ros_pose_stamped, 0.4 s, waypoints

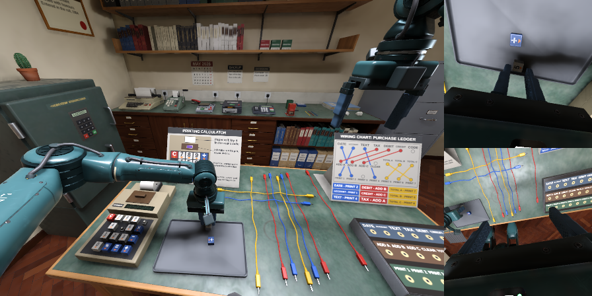R 463 -295 1197, 0 0 -100, 0 -100 0, 110. L 426 76 846, 0 0 -100, -1 100 0, 27. Base. Camera 119 6 1319, 86 6 -51, 7 -100 0
right_pose: {position: {x: 0.4625, y: -0.2951, z: 1.1973}, orientation: {x: -1.000, y: 0.000, z: 0.000, w: 0.000}}
right_gripper: {position: 0.1100}
left_pose: {position: {x: 0.4261, y: 0.0758, z: 0.8459}, orientation: {x: -0.006, y: 1.000, z: -0.001, w: 0.002}}
left_gripper: {position: 0.0270}
base: {forward: 0.0000, left: 0.0000, turn_left: 0.000}

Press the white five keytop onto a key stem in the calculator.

right_pose: {position: {x: 0.4625, y: -0.2951, z: 1.1970}, orientation: {x: -1.000, y: 0.001, z: 0.000, w: 0.001}}
left_pose: {position: {x: 0.4266, y: 0.0758, z: 0.8281}, orientation: {x: -0.006, y: 1.000, z: 0.000, w: 0.002}}
